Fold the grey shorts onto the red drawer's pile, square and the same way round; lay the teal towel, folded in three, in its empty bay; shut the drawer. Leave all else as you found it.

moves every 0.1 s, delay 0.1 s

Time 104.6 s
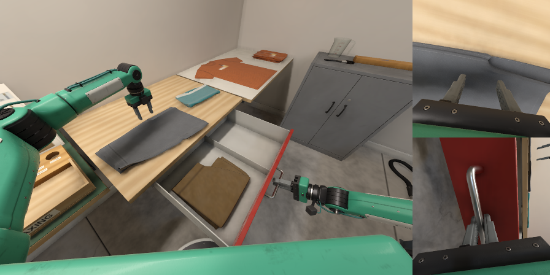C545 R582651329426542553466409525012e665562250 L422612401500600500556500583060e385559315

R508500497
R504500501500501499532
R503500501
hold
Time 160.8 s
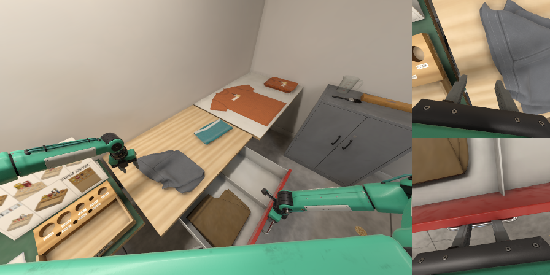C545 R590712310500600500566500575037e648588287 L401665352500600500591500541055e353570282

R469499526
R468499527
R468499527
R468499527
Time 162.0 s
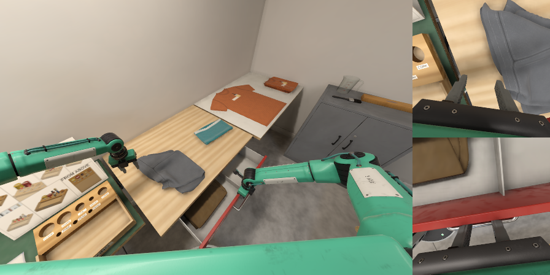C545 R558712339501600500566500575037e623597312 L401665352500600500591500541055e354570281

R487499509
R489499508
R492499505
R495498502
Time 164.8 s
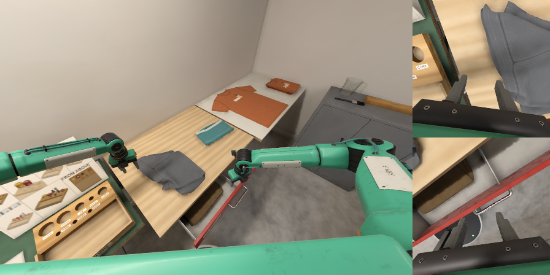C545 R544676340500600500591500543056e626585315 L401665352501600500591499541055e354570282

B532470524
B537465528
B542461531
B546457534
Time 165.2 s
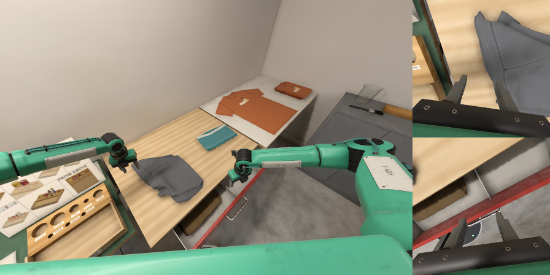C545 R544676340500600500591500542056e625585312 L401665352500600500591500541055e353570281

B549455537
B551453539
B553452539
B553451540
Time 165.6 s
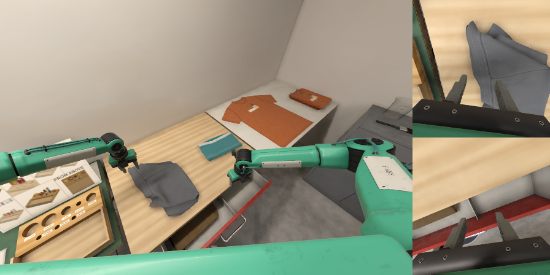C545 R543676340500600500591500542056e624585311 L401665352500600500591500541055e352570281

B553452540
B551453538
B549455536
B545458534
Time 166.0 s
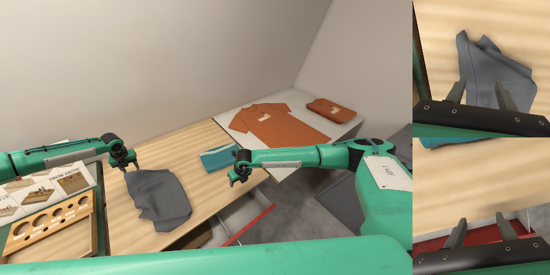C545 R543676339500600500591500542056e624585311 L401665351500600500591500541055e352570280

B541462531
B536466527
B530471523
B524477519
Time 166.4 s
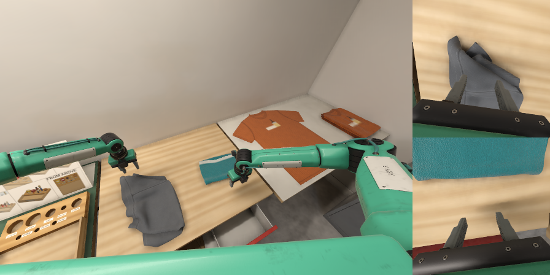C545 R543676339500600500591500543056e625585312 L401665351500600500591500541055e352570280

B518483514
B512489509
hold
hold
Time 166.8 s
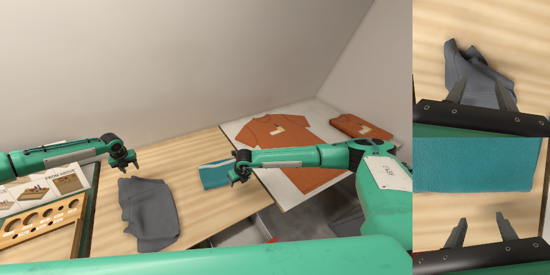C545 R543676339500600500591500543056e625585314 L401665351500600500591500541055e353570280

hold
hold
hold
hold
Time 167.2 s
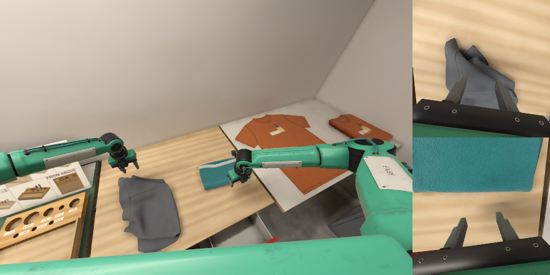C545 R544676340500600500591500542056e626585316 L401665352500600500591499541055e354570281

hold
hold
hold
hold
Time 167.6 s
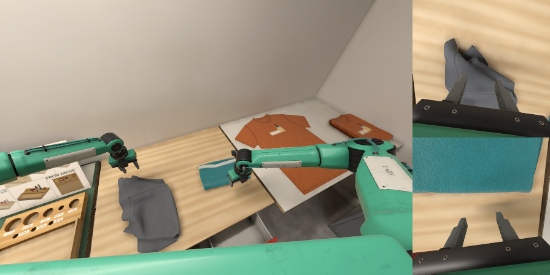C545 R543676339500600500591500543056e626585315 L401665351500600500591500541055e354570281

hold
L502499500
L505499501 B500501502
L508499503500501500500 B499503505
L512499506500502500500 B499505507
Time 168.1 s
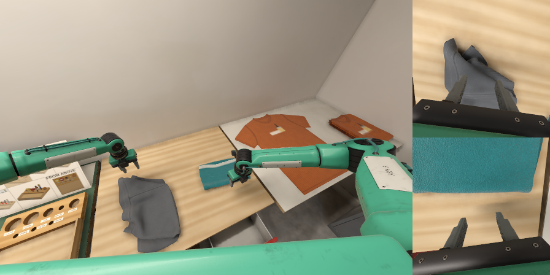C545 R543676339500600500591500542056e625585315 L402665352500600500591500541055e354570281

L515499508500502500500 B498506509
L519499509500502500500 B498508512
L522499511500503500500 B497509514
L526499513501503500500 B497510516
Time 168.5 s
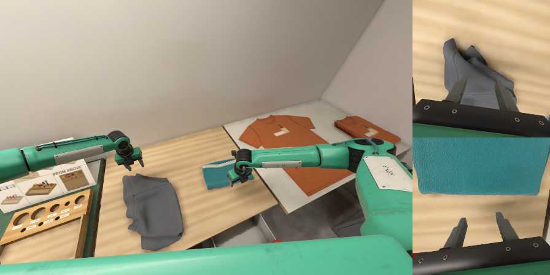C545 R543676339500600500591500542056e625585315 L408665355500600500592500538055e357571286

L529499514501504500500 B497511518
L532499514500504500500e521504525 B497513519
L534499515500504500500e524503527 B496514520
L536499516500504500500e526504527 B496514522
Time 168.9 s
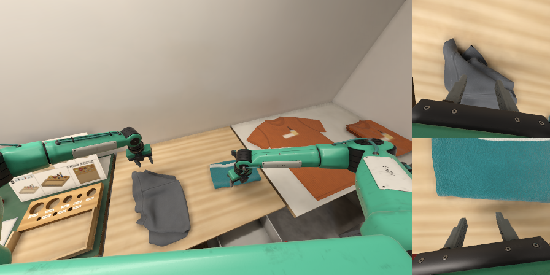C545 R543676339500600500591500543056e625585315 L419665361500600500594500533055e364573295

L538499515500505500500e528504527 B496515523
L540499515500505500500 B496515524
L541499515500505500500 B495516524
L541499514500505500500 B495515525
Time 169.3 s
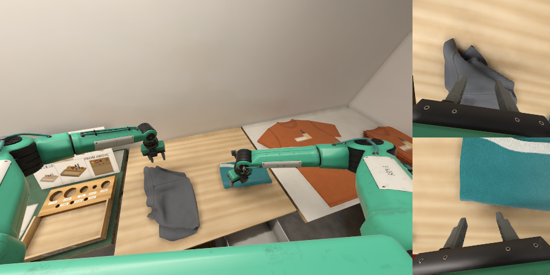C545 R543676339500600500591500542056e625585315 L435665368500600500596500527055e375574306

L542498513501505500500 B496516524
L541498513501504500500e534504521 B496515524
L541499512500504499500e535504520 B496515524
L539499511500505500500e535504518 B496515523
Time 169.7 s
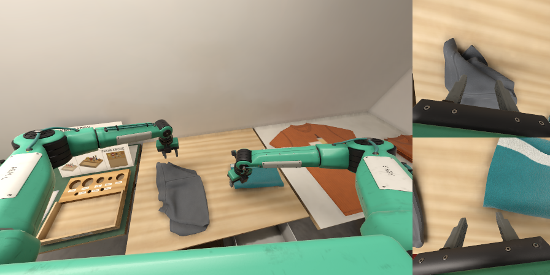C545 R543676339500600500591500542056e625585315 L453665375500600500598500520055e388577316

L538499509501505500500e534505516 B496515522
L536499508501504500500e533505514 B496513520
L533499507500503500500e532505512 B496512519
L531498506500503500500e528504509 B497511518
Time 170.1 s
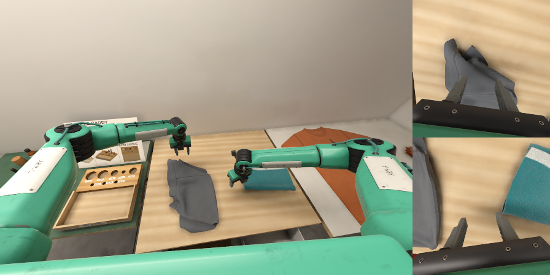C545 R543676339500600500591500543056e626585315 L469665379500600500599500513055e402578322

L527499505500503500500e527505508 B497510516
L523499504500503500500e522504505 B498509513
L520499503e521503505 B498508511
L515499502501502500500 B499506509
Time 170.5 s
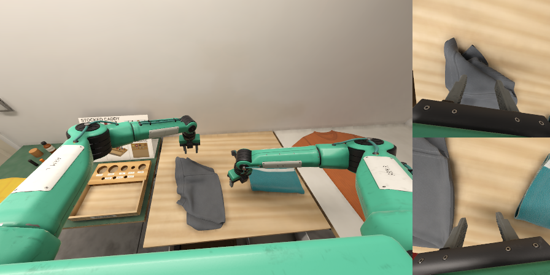C545 R543676339500600500591500542056e625585315 L480665382500600499600500509055e413579326

L511499501 B499504507
L507499500 B499503505
L504499499
hold
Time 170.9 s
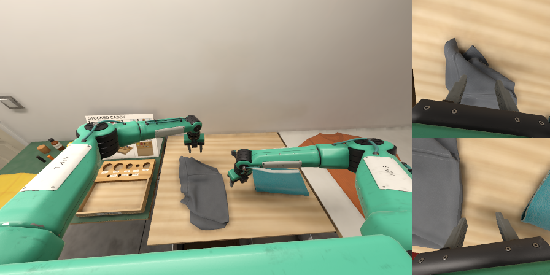C545 R543676339500600500591500542056e625585315 L486665383500600500600500507055e417580327

hold
hold
hold
hold
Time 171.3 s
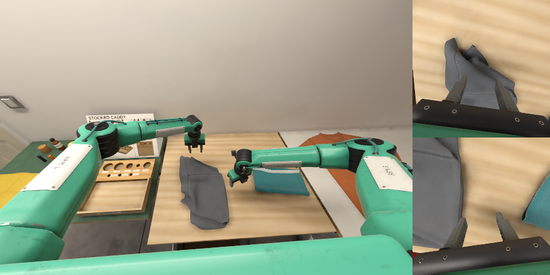C545 R543676339500600500591500543056e625585315 L486665383500600500600500507055e417580327

R479501495500507500500 L494502501500496500503
R460504492500514500497 L490505504500491500500
R449505490500517500500 L485509506500488500500
R450505491500517499500 L482510507500486500500
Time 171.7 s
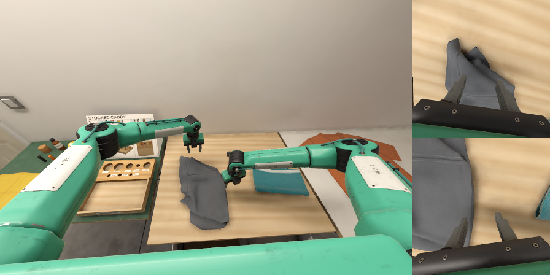C545 R533678337500600500595500530053e619588318 L483667385500600500599500516058e416580327

R451504490500517500500e458518516 L481511508500484500500
R451505490501517500496 L481511509500482500503
R452505490501518500500 L480512509500482500500
R451505490500518500500 L479512510501482500500
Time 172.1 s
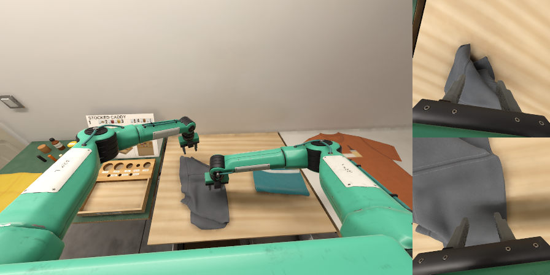C545 R512680334500600500600500506049e603596324 L476672388500600500592500539061e415583325

R451504490500517500500 L478512510501482500500
R451504491500517500497 L479512509500482500503e502507498
R452505491501517500500 L481512508500483500500e504506499
R453505490501517500500 L484510508500485500500
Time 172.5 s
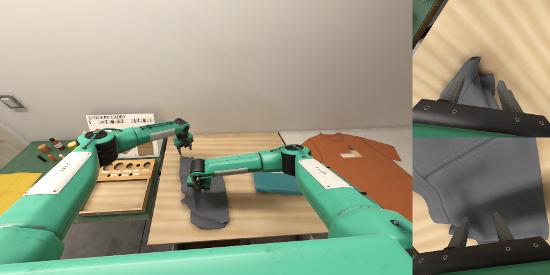C545 R492682330500600500598500480046e584605326 L467677393500600500579500561064e414587324

R453505490500517500500 L487508506500487500500
R455504491500516501500e457511495 L489506505500490500500
R472502494501510501500 L493504502500494500500
R490500497501504500497
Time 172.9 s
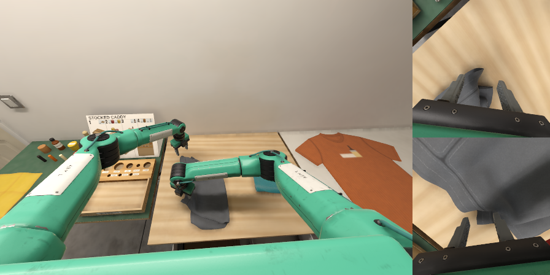C545 R473685326500600500591500458046e565612325 L461681396500600500567500574064e415589323

R501500499500500500497
R502499499
hold
hold
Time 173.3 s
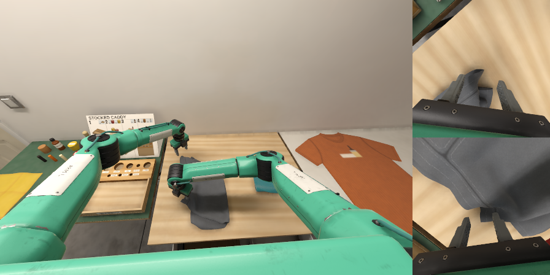C545 R472685326500600500590500457043e563612324 L461682396500600500567500575064e415590323

hold
hold
hold
R502499499 L501498498
hold
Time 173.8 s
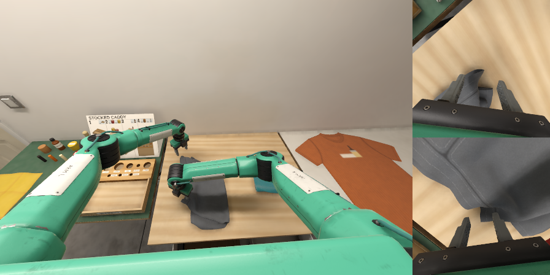C545 R472685326500600500590500457043e563612324 L461682396500600500567500575064e415589323

L501498498
hold
hold
R501500498500501500500 L500501498500504500500
R501502497500502500500 L500503497501510500497
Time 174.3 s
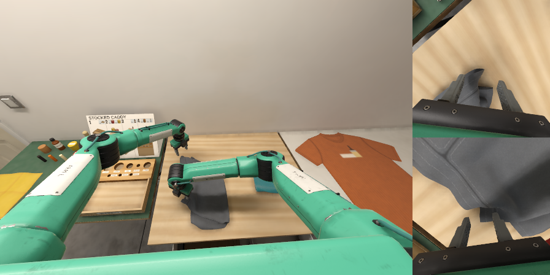C545 R472685326500600500590500457043e563612324 L461681396500600500567500574064e415589323

R501504496500502500500 L501505496501514500500
R501504496500502500500 L501505496500516500496
R502504495500503500500 L501506495500517500500
R502505495500503500500 L501506495500519500497
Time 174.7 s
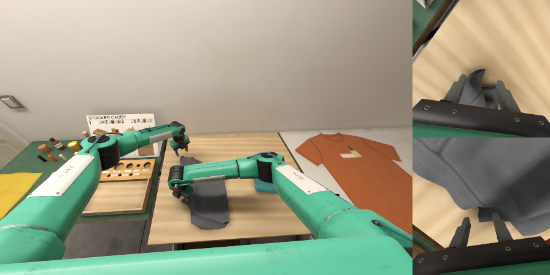C545 R473687325500600500589500454043e563613324 L461684395500600500581500559058e415591323

R502505495501503500500 L501507494500519500500
R501505495501503500500 L501507494500519500500
R502505495500503500500 L501507495500518500500
R502505496 L501505496500517500497e505501501
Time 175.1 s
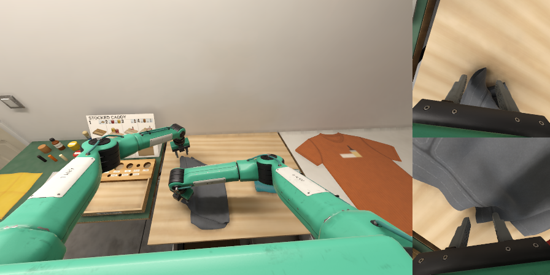C545 R473689323500600500586500450043e564615322 L461687393500600500594500534055e414593322

R502504497500502500500 L501504496501515500500
R501502497 L500503497501512500500
L500502497500506500500
R500500498 L500500498500502500500
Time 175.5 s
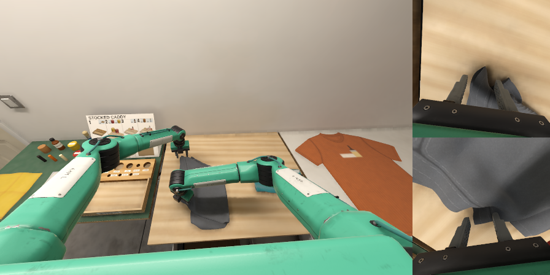C545 R474691322501600500585500448043e564616321 L461689392500600500599500515052e414593322

hold
R501499499
R501499499 L501499499
R500504500 L501505500
R500509500 L502511500
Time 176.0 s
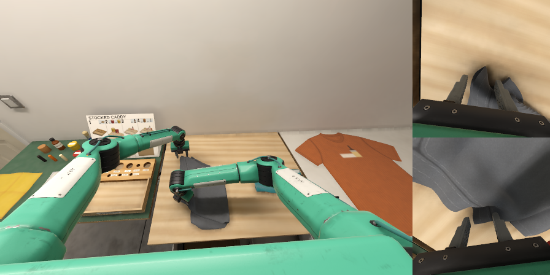C545 R474691322501600500585500448043e564616321 L461690392500600500599500515052e414593322

R500510499 L501514500
R500510499 L501513499
R500508499 L501510499
R501506499 L501506499
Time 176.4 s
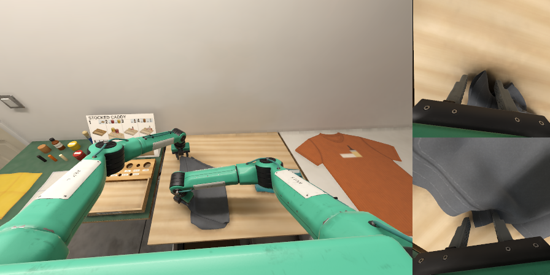C545 R473695322501600500585500448043e563618320 L462695392500600500599500515052e418597321

R501503500 L500504499
R501502500
L500500499
hold
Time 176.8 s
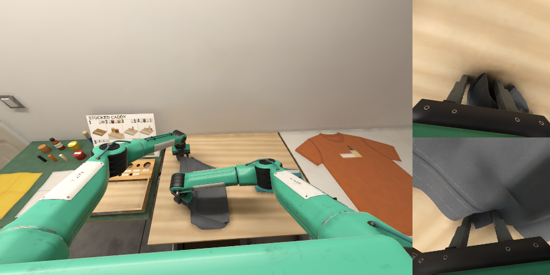C545 R473697322501600500585499448044e563619320 L462698392500600500599500515052e419598321

R501502500
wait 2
R501502500500501501495 L500498499500500500493
L500496499
R502502499501500501493 L500496499500500500493
R503502498 L500497499
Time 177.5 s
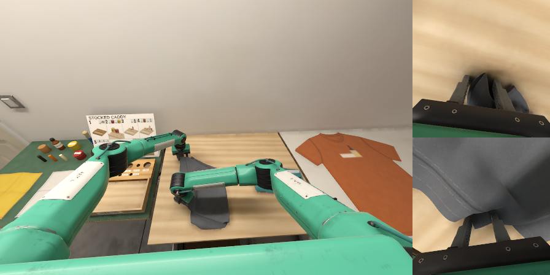C545 R473697322500600500585499447039e563619320 L462697392501600500599499515045e419598321

R504502497500500500493 L500498499500500500493
R505502496
R505502496500500500493 L501499499500500501493
R506502496
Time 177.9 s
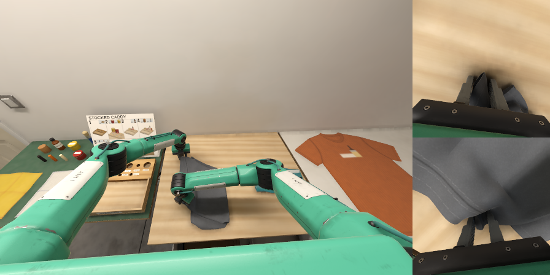C545 R474697322500600500585500447025e564619320 L462697392501600500599499514031e419598321

R506502497500500500493 L501499498500500500493
R506502496
R505503497500500500496 L500499499500500500493
hold
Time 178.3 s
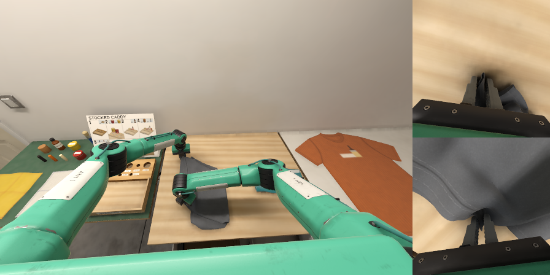C545 R476696321500600500585500448012e566619320 L462697392500600500599500515017e419598321

R503503499500500500497 L501499499500500500497
hold
L500499499500500500497
hold
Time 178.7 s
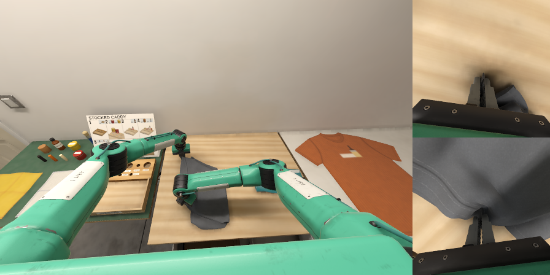C545 R477696320500600500585500448005e566619320 L462697392500600500599500515006e419598321

hold
R503498498500495500504 L501497500
R505494497500490500500 L502494500
R505491497500488500500 L503491501500499500504
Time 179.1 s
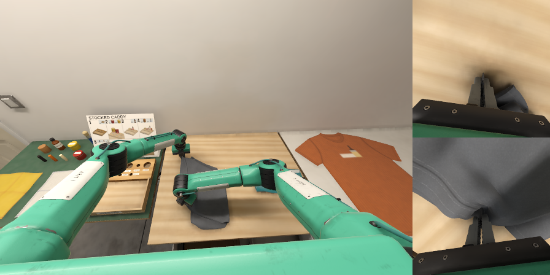C545 R477696320500600500587500450005e567619320 L462697392500600500599500514004e420598321

R505488497500487500500 L503488501
R505486497500487500500 L503486501
R506485498500487500500 L504484501501499500500
R507483498500486500500 L504482501
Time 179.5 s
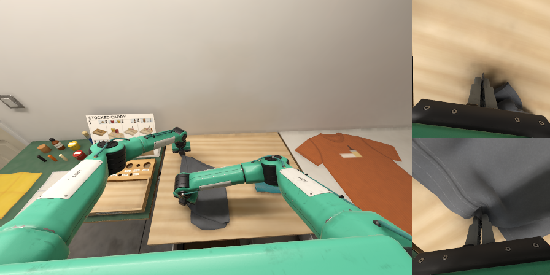C545 R479692319500600500594500467005e569615322 L463693393500600500599500515004e419596322

R508482497500486500500e506484510 L505481501500498500500e502489504
R509480497500486500500 L505480501499498500500
R510479497500486500500 L506477501500498500500
R511476498500487500500 L506476500500497500500
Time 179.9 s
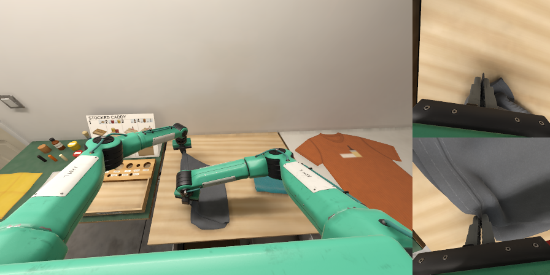C545 R482685318500600500599500486005e572609326 L465685394500600500598500518004e417591323

R512474498500487500500 L506473501500497500500
R516470498500487499500 L507469502500496500500
R520466499500488499500 L507465502500495500500
R523462500500488500500 L507461502500494500500e500479506
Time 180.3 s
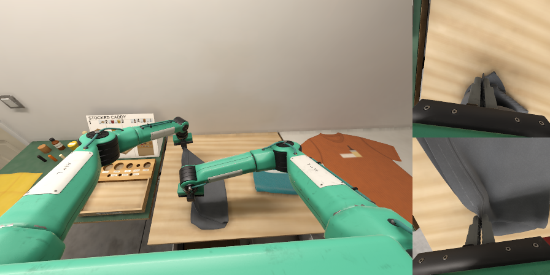C545 R487674318500600500600500505005e577602329 L467675395500600500598500522004e415586324

R525459500499488500500 L507458501500493500500
R528456501499489500500 L507454501500492500500
R529454502500489500500e529467503 L506453500499491500500
R529454504500488499500e529465502 L504453500499490500500
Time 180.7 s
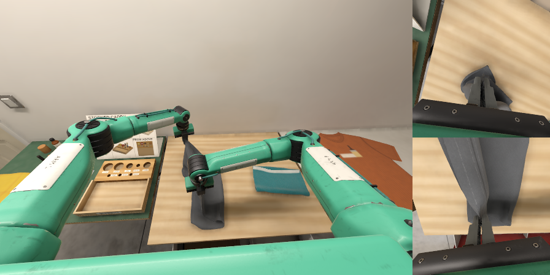C545 R497657319500600500598500522005e588590332 L470657396500600500595500532004e413576326

R528454505500487499500e528465500 L502453499500490500500
R527457506499487499500 L499455498500490500500
R525458507499486499500 L497457497500489500500
R524459509499485500500 L494458497500488500500e496478501
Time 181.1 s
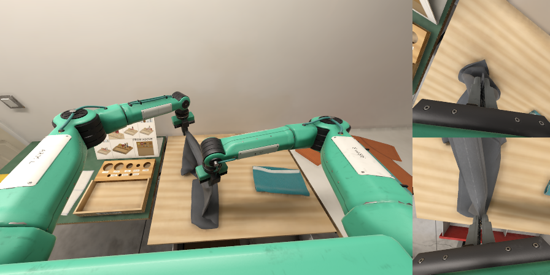C545 R509638321500600501592500539005e600576332 L471639396500600500590500545004e410567327

R524459511500485500500 L492457497500487500500
R525460515500484499500 L490458495500486500500
R526461517499483499500 L488459494500485500500
R526460521499483499500 L486459493500484500500
